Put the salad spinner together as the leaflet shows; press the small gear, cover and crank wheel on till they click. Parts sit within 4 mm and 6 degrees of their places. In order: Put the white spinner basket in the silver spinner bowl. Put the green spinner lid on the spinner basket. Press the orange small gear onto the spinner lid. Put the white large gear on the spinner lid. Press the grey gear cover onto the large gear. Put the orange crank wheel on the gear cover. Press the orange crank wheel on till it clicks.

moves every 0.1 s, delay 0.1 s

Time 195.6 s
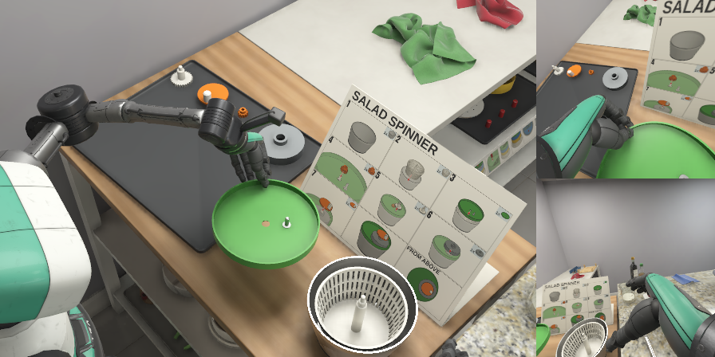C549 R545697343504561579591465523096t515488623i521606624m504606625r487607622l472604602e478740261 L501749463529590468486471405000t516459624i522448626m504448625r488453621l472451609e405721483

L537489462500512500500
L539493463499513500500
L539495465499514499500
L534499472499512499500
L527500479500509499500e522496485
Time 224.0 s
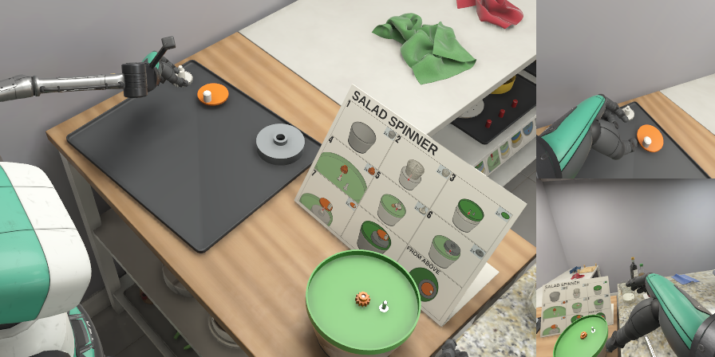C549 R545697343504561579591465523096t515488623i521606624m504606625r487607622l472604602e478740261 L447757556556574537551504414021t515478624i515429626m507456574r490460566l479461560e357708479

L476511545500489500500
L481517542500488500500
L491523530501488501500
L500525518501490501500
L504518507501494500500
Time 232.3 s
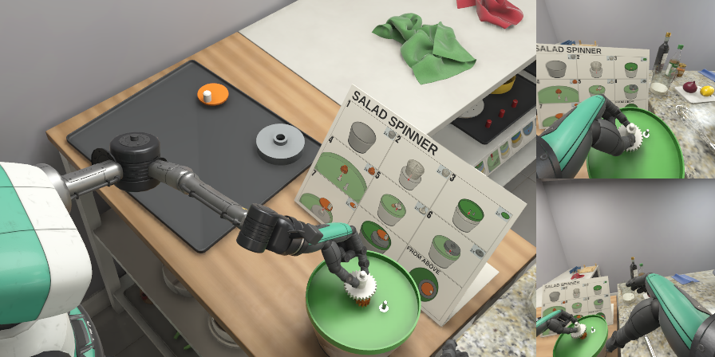C549 R545697343504561579591465523096t515488623i521606624m504606625r487607622l472604602e479740261 L540744407553575460436505424007t515470624i516442626m507455563r490457556l478458551e437732463

hold
hold
L509500494
L518500488
L522500485
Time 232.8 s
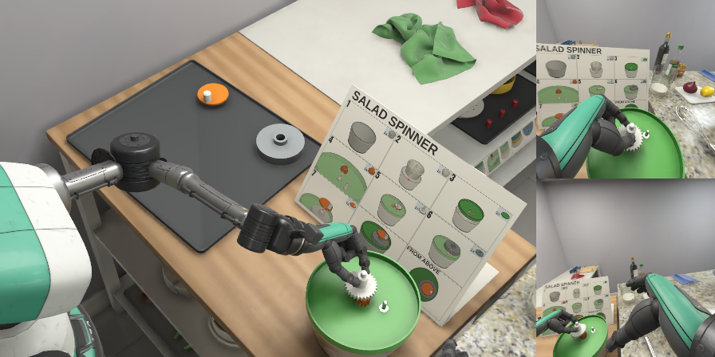C549 R545697343504561579591465523096t515488623i521606624m504606625r487607622l472604602e479740261 L541745406554575460436505423007t515470624i516441626m507455563r490457556l478458551e438732462

L520501487
L516501489
L511501492
L505501496
hold
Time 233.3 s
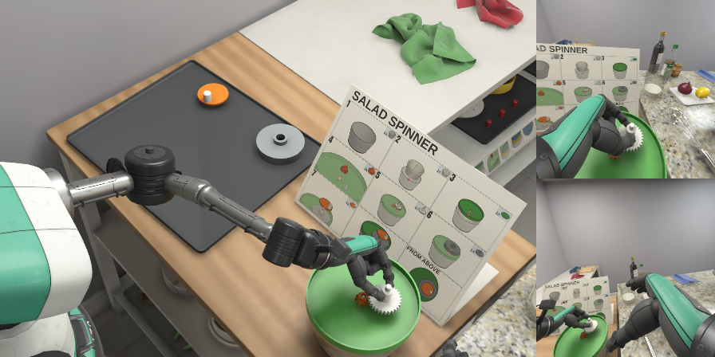C549 R545697343504561579591465523096t515488623i521606624m504606625r487607622l472604602e479740261 L551745400553575460436505424007t515470624i516441626m507455563r490457556l478458551e445732454

L500500500
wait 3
L500500500
L500502500
L500504500
L500505500e499499501
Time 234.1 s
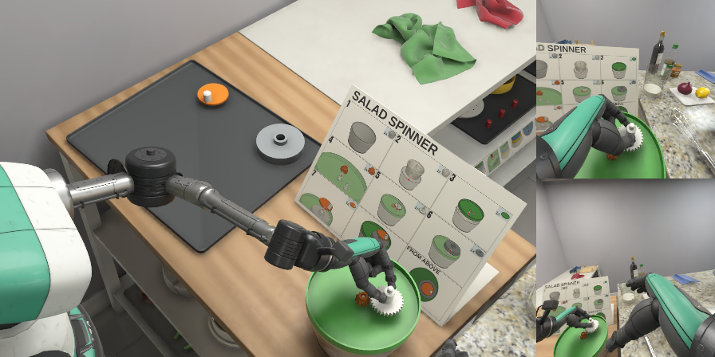C549 R545697343504561579591465523096t515488623i521606624m504606625r487607622l472604602e479740261 L551746400554575460436505423007t515470624i516441626m507455563r490457556l478458551e445732453

L500505500
L500505501
L499505501
L500505500
L500505500
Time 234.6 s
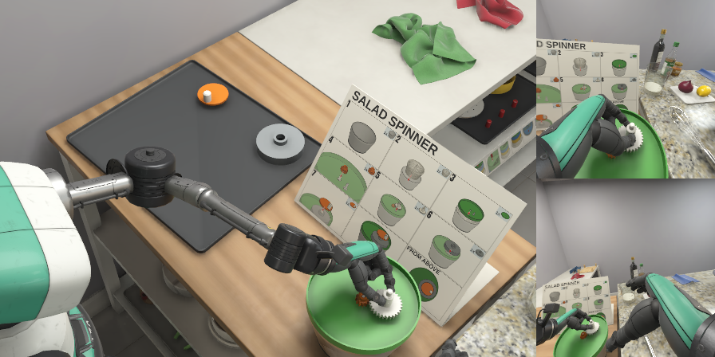C549 R545697343504561579591465523096t515488623i521606624m504606625r487607622l472604602e478740261 L551749400554575460436505423007t516470624i516441626m507455563r490457556l478458551e445733453

L500505500
L500505500
L500505500
L500505500
L500506500
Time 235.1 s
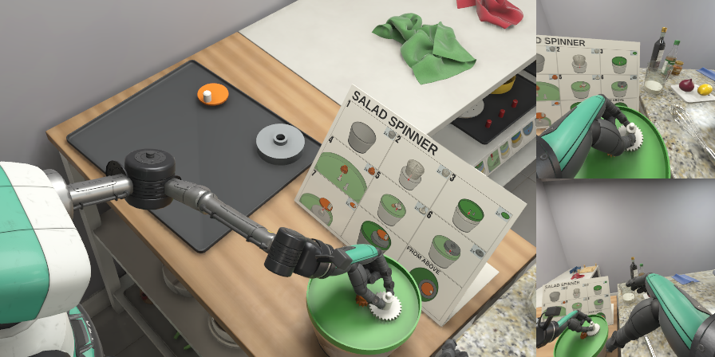C549 R545697343504561579591465523096t515488623i521606624m504606625r487607622l472604602e478740261 L551751400554574460436505423007t516470624i516441626m507455563r490457556l478458551e444734453

L500500500
hold
hold
hold
L500500500
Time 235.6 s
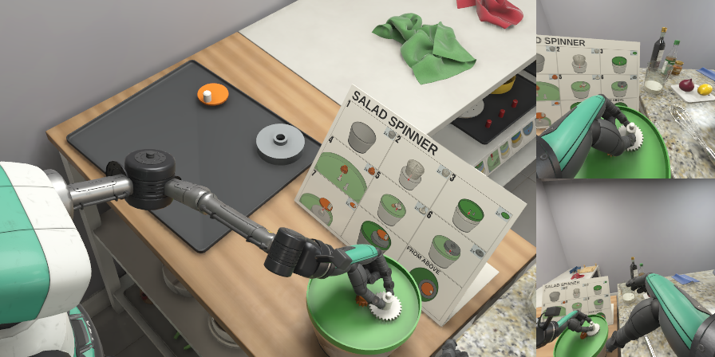C549 R545697343504561579591465523096t515488623i521606624m504606625r487607622l472604602e478740261 L551751400554574460436505423007t516470624i516441626m507455563r490457556l478458551e444734453

hold
Lt500489497i502510497
Lt500496499i501503499
Lt500501500i500499500
Lt500501500
Lt500502500i499499500
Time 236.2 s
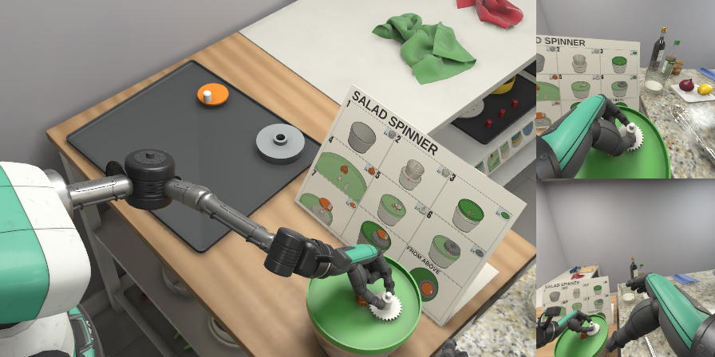C549 R545697343504561579591465523096t515488623i521606624m504606625r487607622l472604602e478740261 L551751400554575460436505423009t516471625i516440626m507455563r490457556l478458551e444734453

Lt500502500i499498500
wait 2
L500498500t500501500i500496499m500502503r500500503l501502502
L500491500t500506500i500491499m500501504r500501504l501502503
L499482501t500501500i500497499m500501507r500502507l501502506
L497476505500499500500t500505500i500495500
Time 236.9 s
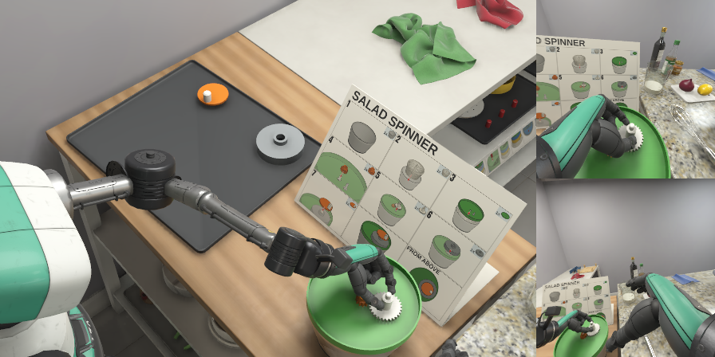C549 R545697343504561579591465523096t515488623i521606624m504606625r487607622l472604602e478740261 L551750400553575460436505423015t516475625i515434626m507456565r490458558l479460553e445734453

L493476513500497501500t500508500i500492500r500500503l500501503
L487486527500495501500t499510500i500490500m499500502r500500502l500500502e489494517
L481497540500493500500t500505500m499500504r500500502e479499525
L477506546500492500500t500502500l500500502e474504527
L477506547500491500500r500500502e472505526
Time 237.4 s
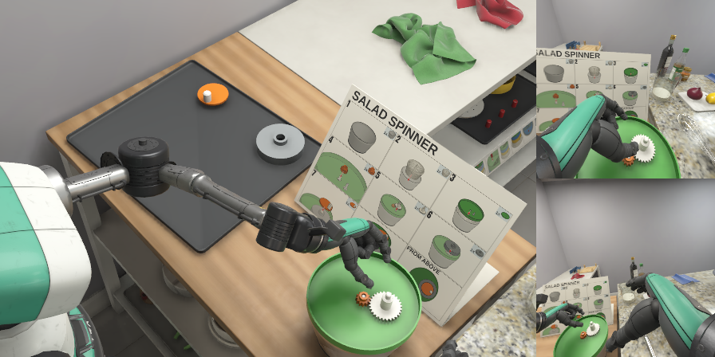C549 R545697342504561579591465523096t515488623i521606624m504606625r487607622l472604602e478740261 L547742410556575464441505419030t515485625i515423625m506457572r490459564l479461558e441731460

L477507547500491501500e472504524
L477505546500492501500e471502522
L477506546500492501500e470501520
L477506547500491501500e469500519
L477506547500491501500e469499517
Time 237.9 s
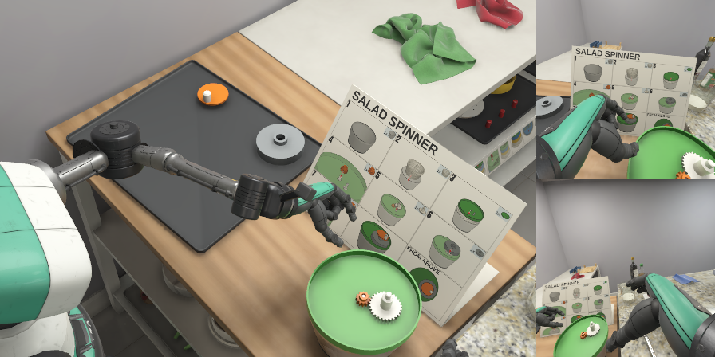C549 R545697343504561579591465523096t515488623i521606624m504606625r487607622l472604602e478740261 L535745435560575473454505411031t515485625i515422625m506457574r490459566l479461560e425733472

L477506546500491501500e469498516
L478506546500491500500e469497514
L478506546500491500500e469497512
L477506547500492501500e469495511
L477506547500492501500e469494510
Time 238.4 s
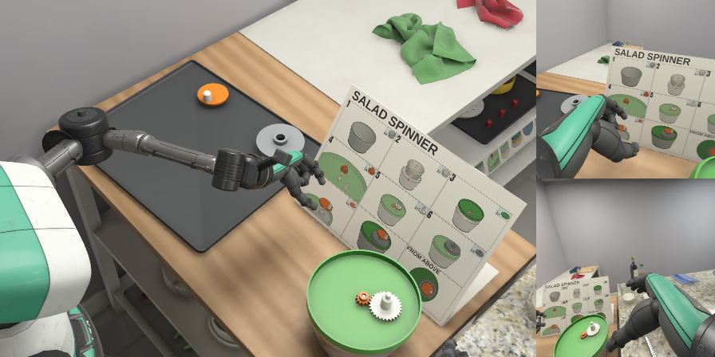C549 R545697343504561579591465523096t515488623i521606624m504606625r487607622l472604602e478740261 L523749459563575483469505405031t515485625i515422625m506457574r490459566l479461560e409731480

L477506547500491500500e471494508
L478505546500491500500e473493506
L477506546500491501500
L477505547500491501500
L477506547500491500500
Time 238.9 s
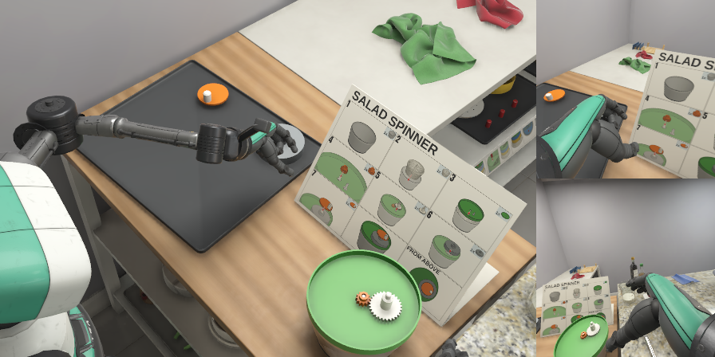C549 R545697343504561579591465523096t515488623i521606624m504606625r487607622l472604602e478740261 L512752484564576493484504401031t515485625i515422625m506457574r490459566l479461560e394728484

L478506547500491500500
L478507546500492500500
L479509546500492501500
L482515544500491501500
L487520539500490500500e498500500
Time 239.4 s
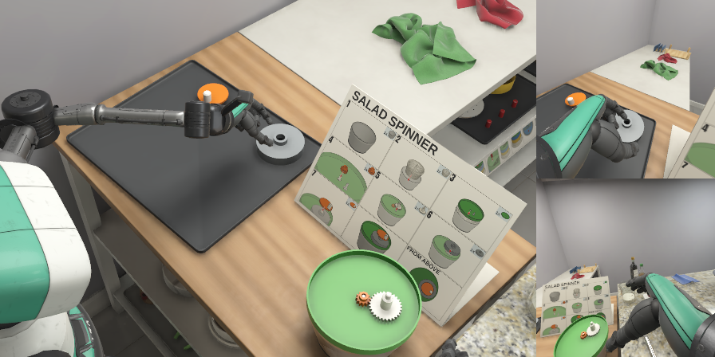C549 R545697343504561579591465523096t515488623i521606624m504606625r487607622l472604602e478740261 L500756509564577502499504400031t515485625i515422625m506457574r490459566l479461560e383725484

L496526525500491500500e506506499
L503525512501492500500e514509499
L505517503501495501500e511507499
Le505504499
hold
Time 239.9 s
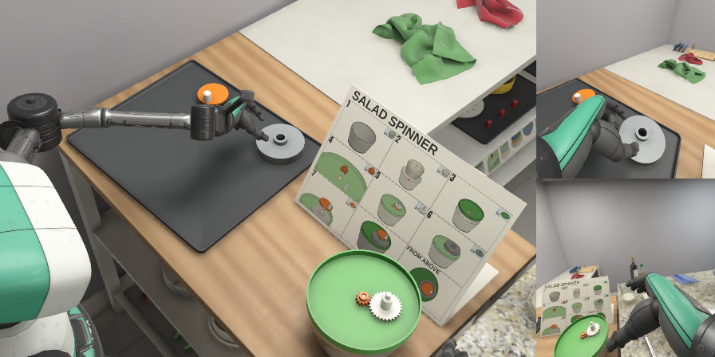C549 R545698343504561579591465523096t515488623i521606624m504606625r487607622l472604602e478740261 L498767521563577511512504401031t515485625i515422625m506457574r490459566l479461560e386728484

hold
hold
hold
hold
hold
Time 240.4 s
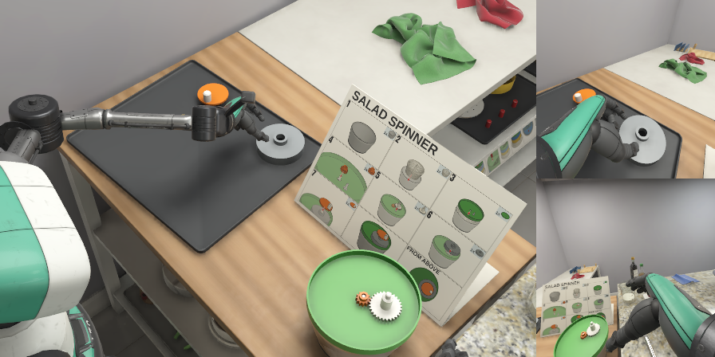C549 R545697343504561579591465523096t515488623i521606624m504606625r487607622l472604602e478740261 L498767521562577511513504401031t515485625i515422625m506457574r490459566l479461560e386728484

L509510502499500499500
L518519504
L520523504
L517519504
L512515503
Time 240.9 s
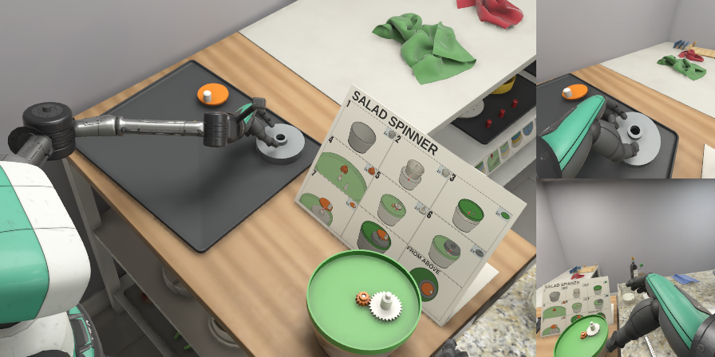C549 R545697343504561579591465523096t515488623i521606624m504606625r487607622l472604602e478740261 L505774522563577510513503401031t515485625i515422625m506457574r490459566l479461560e392732483

L508510501
L504505500
hold
Lt499499500
hold
Lt498499500
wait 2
Lt499495500i500505500
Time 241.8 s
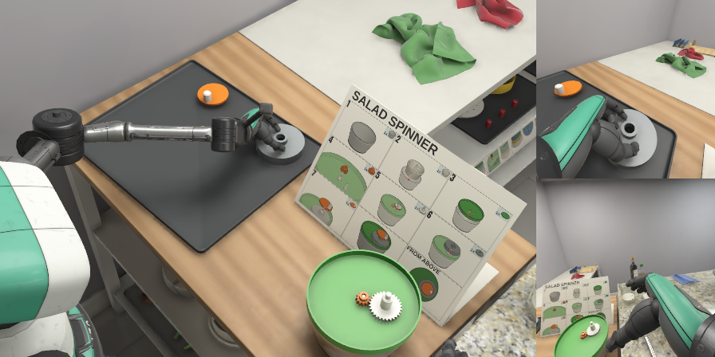C549 R545697343504561579591465523096t515488623i521606624m504606625r487607622l472604602e478740261 L508778523563577510513503401031t516485625i515422625m506457574r490459566l479461560e396735481

hold
Lt499495500i500505500
Lt499495500i500505500
Lt499495500i500505500
Lt499495500i500502500
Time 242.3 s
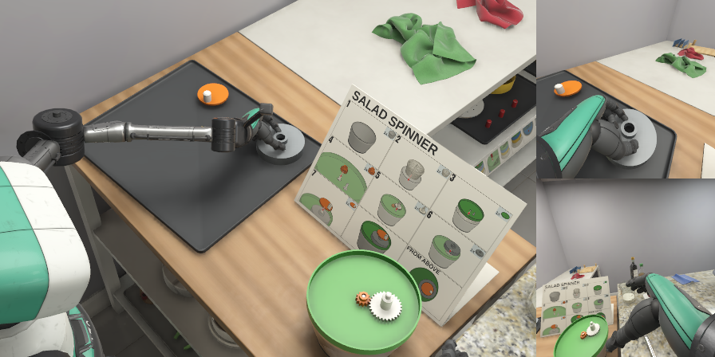C549 R545697343504561579591465523096t515488623i521606624m504606625r487607622l472604602e478740261 L508778523563577510513503401024t516480625i515428626m506457574r490459566l479461560e396735481

Lt499494500i500499500
Lt498494500
Lt498493500
Lt498493499
Lt498492499
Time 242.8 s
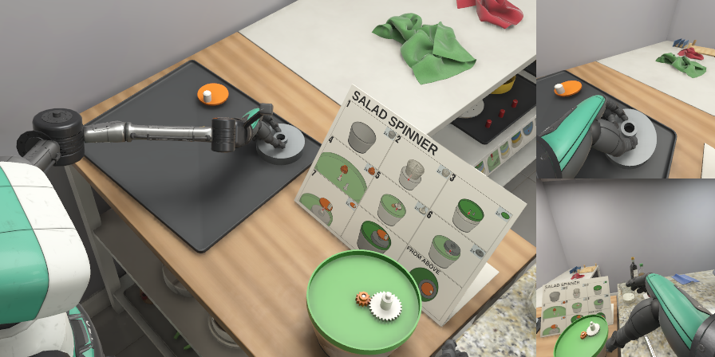C549 R545697343504561579591465523096t515488623i521606624m504606625r487607622l472604602e478740261 L508778522563577510513503401018t517474625i515427626m506457574r490459566l479461560e396735481

Lt498496498i500504499
Lt499492498i501510498m500500498r500500498l500499498
Lt499487496i501516497m500500497r500500497l501500497
L500501500t499485496i501516497m500500497l501499497
Lm500500497r500500497l501499497
Lm500500497r500500497
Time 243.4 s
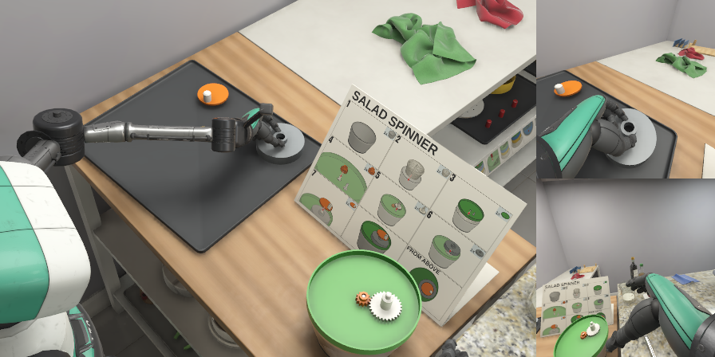C549 R545697343504561579591465523096t515488623i521606624m504606625r487607622l472604602e478740261 L508778523563577511513503401014t517471624i515428625m506457571r490459563l479460557e396735481

Lm500500497l500500498
Lm500500497r499500497l500500498
L500496500
L500487500m500500497r500499497l500499498
L499475496t500488497i502513497m500500497r500499497l500499498
L497466490500501500500t501493498i501508498
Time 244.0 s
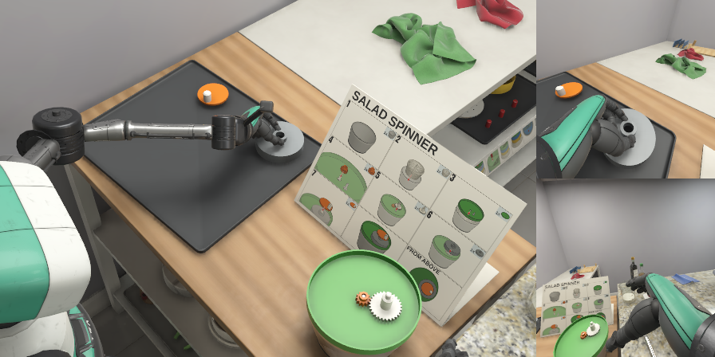C549 R545697343504561579591465523096t515488623i521606624m504606625r487607622l472604602e478740261 L508775523563577511513503401014t515471624i514428625m506456565r490459558l479459553e396734482

L494464480500503500500m500499499r500499499e488485506
L490466469500506500500t502491498i502509498
L488469461500508500500t502489497i502510498m500499499r500499499
L487471456500509500500t502488497i502511498l500499499
L488475454499510500500t501486496i501513497
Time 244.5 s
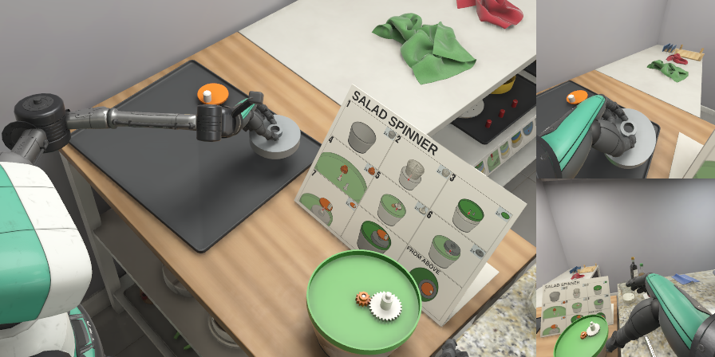C549 R545697343504561579591465523096t515488623i521606624m504606625r487607622l472604602e479740261 L504758508564577506504504400015t516472624i515429625m506455563r490458557l478459552e389728484

L490476453499511500500t501485496i501514497
L496477452500511500500
L501478450500510500500
L508481449499510500500t502486496e514499500
L513483450499510501500e522501500
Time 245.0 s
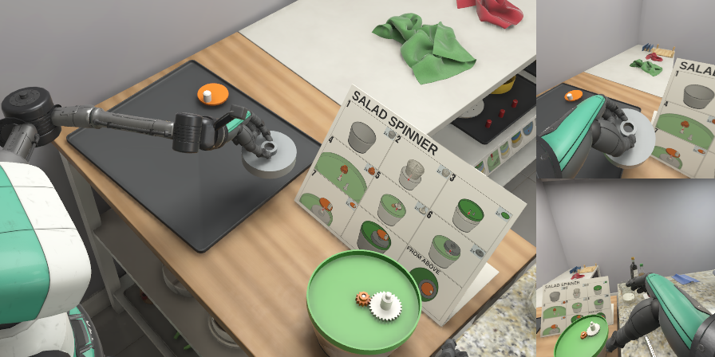C549 R545697343504561579591465523096t515488623i521606624m504606625r487607622l472604602e479740261 L501746483564576494487504401015t515471624i514428625m506455563r490458556l478458551e385724485

L518484451500510501500e528504499
L522487452500509500500
L525488453500509500500
L528490454500509500500
L529490455500509500500e542503488
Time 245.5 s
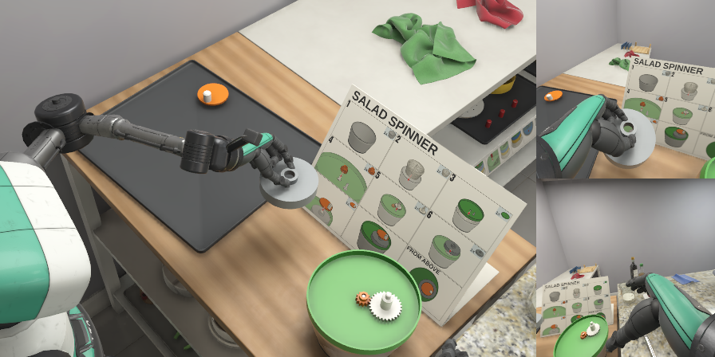C549 R545697343504561579591465523096t515488623i521606624m504606625r487607622l472604602e478740261 L511739458562577484471503404015t516471624i514428625m506455563r490458556l478458551e400727483

L530491456500509500500e541501486
L530492456500509499500e540500484
L530494456500509499500e539500482
L530495456500509500500e538499479
L531495456500509500500e536498477
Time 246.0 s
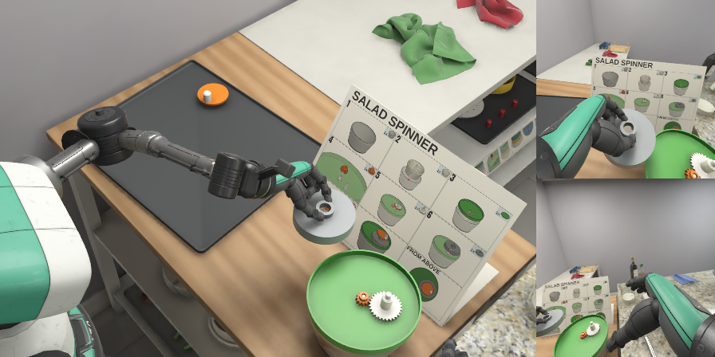C549 R545697343504561579591465523096t515488623i521606624m504606625r487607622l472604602e478740261 L527735434558577474456503410015t516471624i514428625m506455563r490458556l478458551e422728475

L531497455500509499500e534497475
L530499456500508499500e532498474
L530499457500508499500e530497473
L530501458500508500500e528497472
L528501462500508499500e524496473
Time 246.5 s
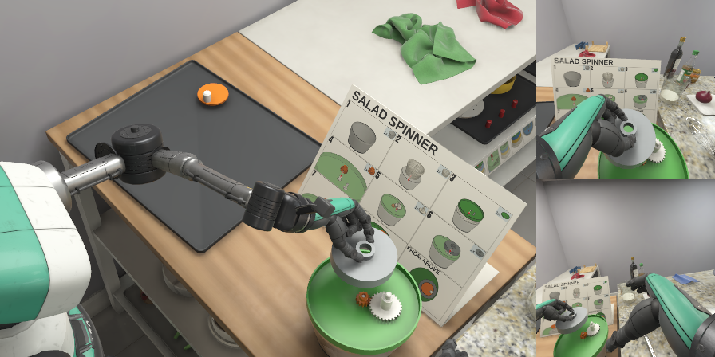C549 R545697343504561579591465523096t515488623i521606624m504606625r487607622l472604602e478740261 L543734411554577465443503418015t516471624i514428625m506455563r490458556l478458551e440726462

L523502468500507499500e518497477
L515500479499504499500
L506500491
hold
L499499501
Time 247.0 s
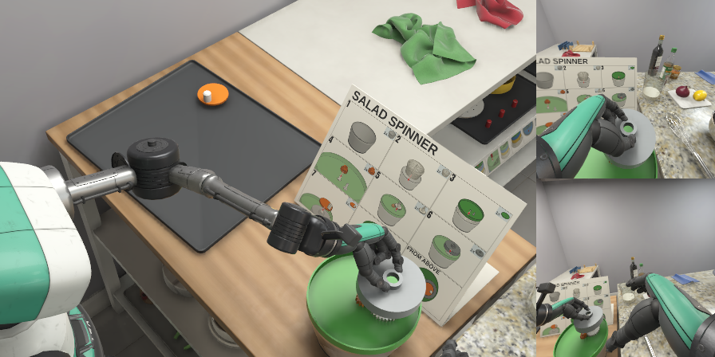C549 R545697343504561579591465523096t515488623i521606624m504606625r487607622l472604602e478740261 L551735399551577461436503423015t516471624i514428625m506455563r490458556l478458551e448725452

hold
hold
hold
L499501500
L499503499499500499500
L499505498499500498500
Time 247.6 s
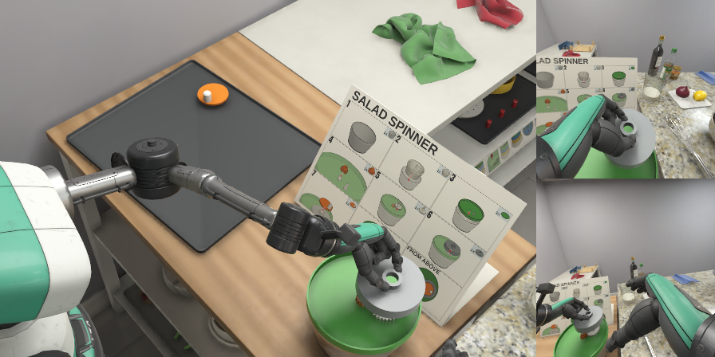C549 R545697343504561579591465523096t515488623i521606624m504606625r487607622l472604602e478740261 L551735399551577461436503423015t516471624i514428625m506455563r490458556l478458551e448725452

L499506498499500498500
L499506499499500499500
L499505500
L499505500
L500505500
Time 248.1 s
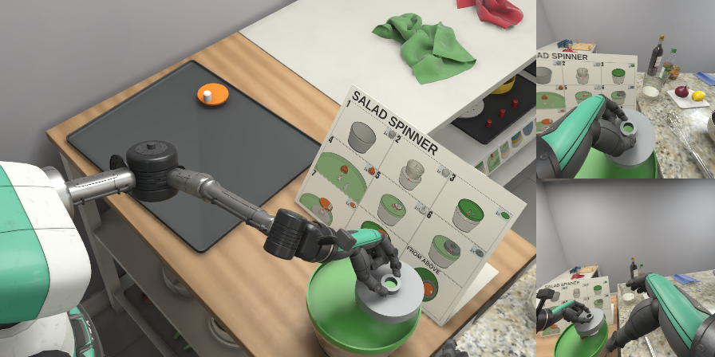C549 R545697343504561579591465523096t515488623i521606624m504606625r487607622l472604602e478740261 L551738398553575459436503423015t516471624i514428625m506455563r490458556l478458551e447727453

L500506500
L500506500
L499506500
L499505501
L500505501
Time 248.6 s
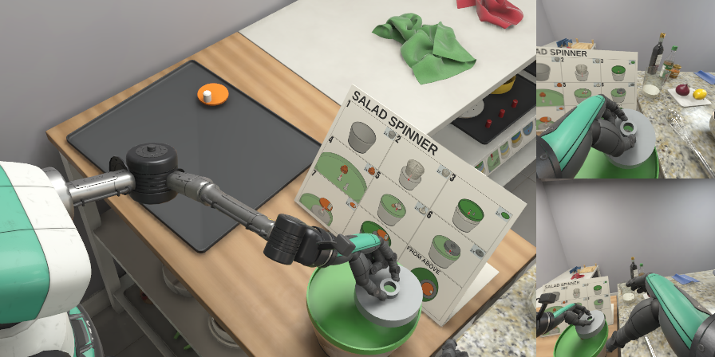C549 R545697343504561579591465523096t515488623i521606624m504606625r487607622l472604602e478740261 L550741398553575459436503423015t516471624i514428625m506455563r490458556l478458551e447729453

L500505500
L500505500
L499505500
L500505500
L500506500
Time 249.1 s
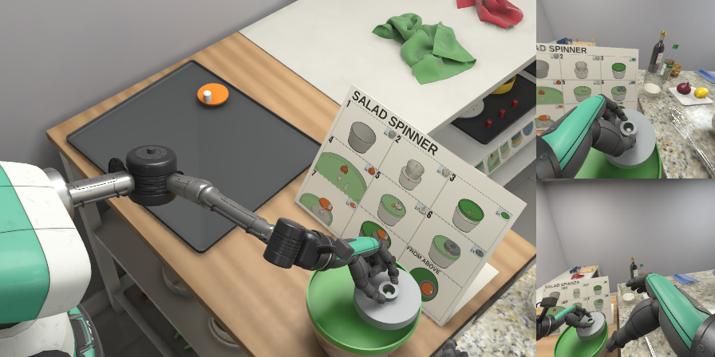C549 R545697343504561579591465523096t515488623i521606624m504606625r487607622l472604602e478740261 L551744398553575460436503423015t516471624i514428625m506455563r490458556l478458551e446731453

L500506500
L499506500
L499505500
L499505500
L500505500
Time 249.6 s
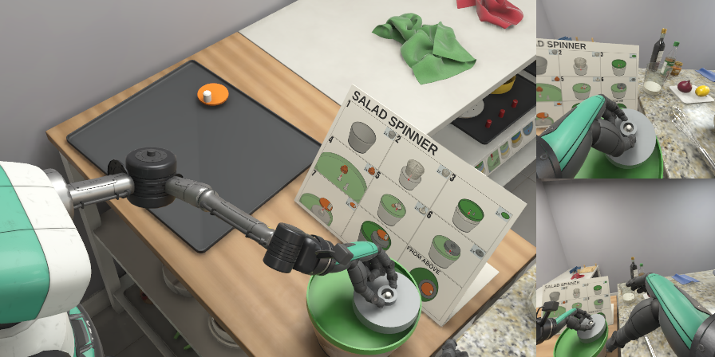C549 R545697343504561579591465523096t515488623i521606624m504606625r487607622l472604602e478740261 L551747398553575459436503423015t516471624i514428625m506455563r490458556l478458551e445732453

L500505500
L500506500e499499502
L499506500
L500505500
L499506500
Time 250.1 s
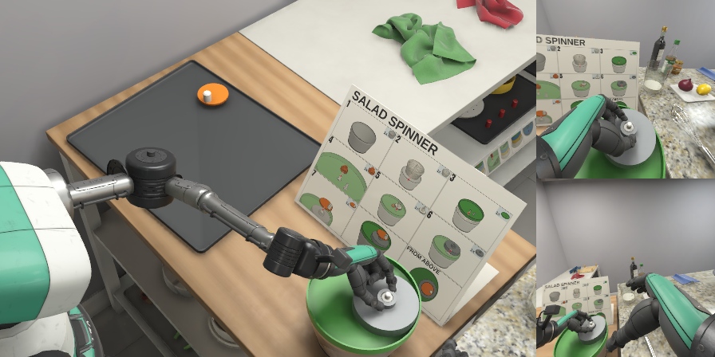C549 R545697343504561579591465523096t515488623i521606624m504606625r487607622l472604602e478740261 L551750398553574459436503423015t517471624i514428625m506455563r490458556l478458551e445733453

L500499500
L500499500t499487497i502515497
hold
hold
hold
hold
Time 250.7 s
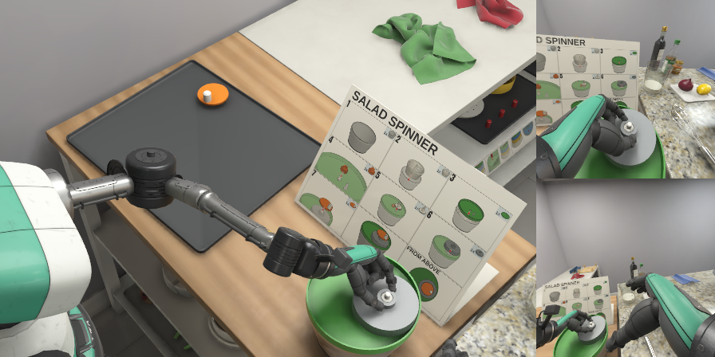C549 R545697343504561579591465523096t515488623i521606624m504606625r487607622l472604602e478740261 L551750398553575460436503423015t517471625i515429625m506455563r490458556l478458551e445733453

L500504500
L500508500
L500511500
L500514500
L501516500
L501518500t498486496
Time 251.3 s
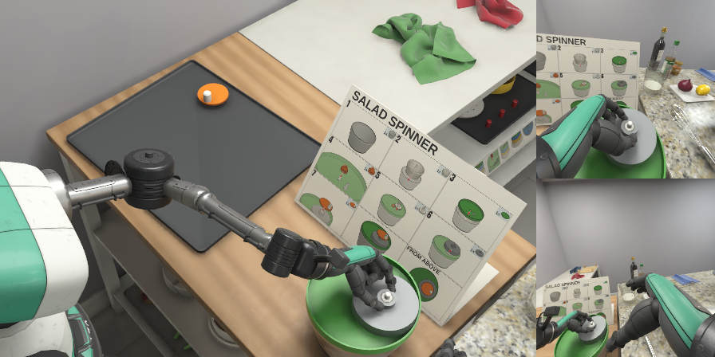C549 R544697343504561579591465523096t515488623i521606624m504606625r487607622l472604602e478740261 L550750398554574459436504423014t519471624i516428625m506455563r490458556l478458551e444734453

hold
hold
hold
L502513500t498493498i500508498
L501508500t500501500i500501500
L501504500500500501500i500499500
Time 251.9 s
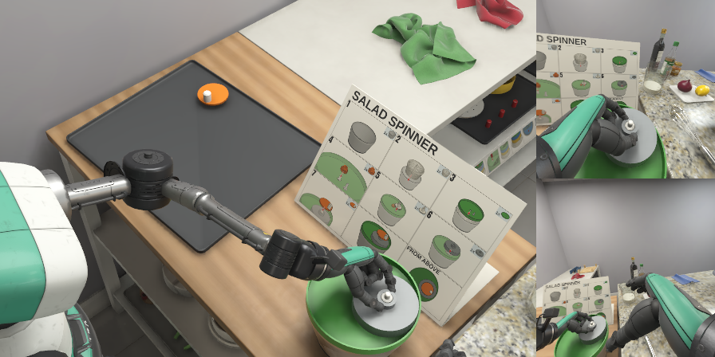C549 R544697343504561579591465523096t515488623i521606624m504606625r487607622l472604602e478740261 L550751398554573459436505423014t520470624i517428625m506455563r490458556l478458551e444734453

L500500500t500502500i500498500
L500499500500500499500t500503500i500498500
L500497500t499503500i499497500
L500489500t497512500i499494500m500501504r500500503l500502503
L499481501t494506500i498502500m500501511r500502510l501503509e503489502
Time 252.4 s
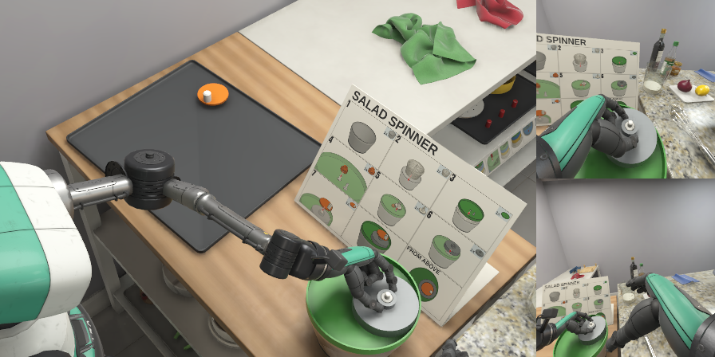C549 R545697343504561579591465523096t515488623i521606624m504606625r487607622l472604602e478740261 L550751398555573459436505423019t520474624i517425625m506455563r490458556l478458551e444735454

L496475506500499500500t496500500i499503500e501486506
L491476515500497501500t498491499i500508499m500500505r500501504l501501504
L482485527499494501500t500499500i500502500m500500502r500500502l500500501
L474498538499492501500t500498500i500503500r500500501
L471504544500491500500t499504501i499500501e471504528
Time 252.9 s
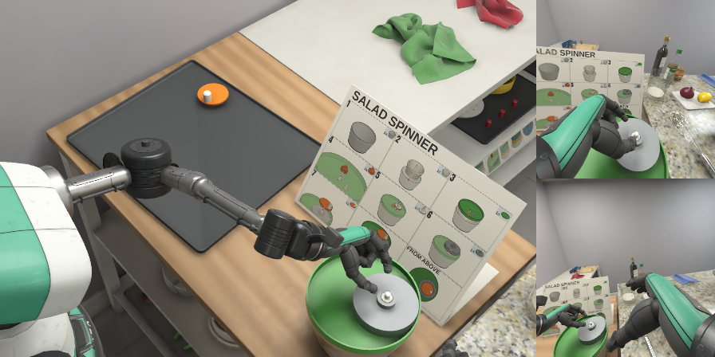C549 R545697343504561579591465523096t515488623i521606624m504606625r487607622l472604602e479740261 L546741404556573461439504421018t516475624i516428625m506457573r490460565l479461559e442730458

L471505545500491501500e469502527
L470506545500491501500e468502525
L470506545500490501500e467502524
L470506545500490501500e466500522
L471505545500491501500e464499520
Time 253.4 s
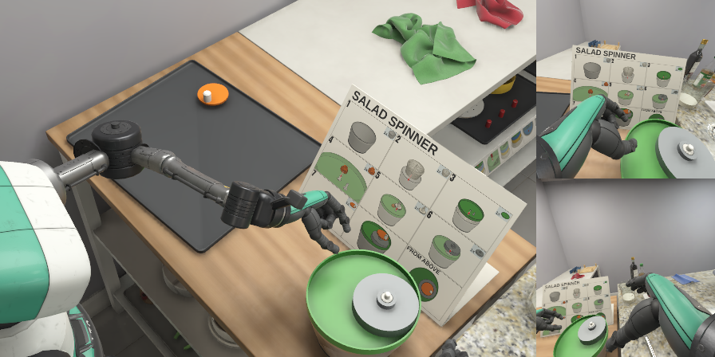C549 R545697343504561579591465523096t515488623i521606624m504606625r487607622l472604602e478740261 L531743428561574471454504412022t515478625i515427626m506457574r490460566l479461559e426732472

L471505546500491501500e463498518
L470506546500490501500e463496516
L471505545500490501500
L471505545500491501500
L471505545500491501500
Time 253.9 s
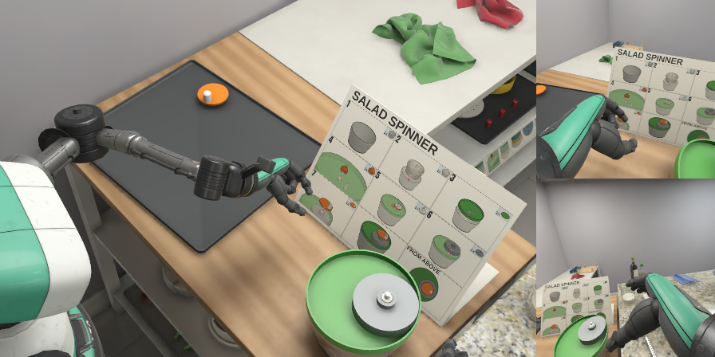C549 R545697343504561579591465523096t515488623i521606624m504606625r487607622l472604602e478740261 L516746452564574482469503405022t515479625i515427626m506457574r490460566l479461559e407731481

L471505545500490501500
L471505545500490501500e464487506
L471505545500490501500e464484505
L471504545500491501500
L470505544500491501500
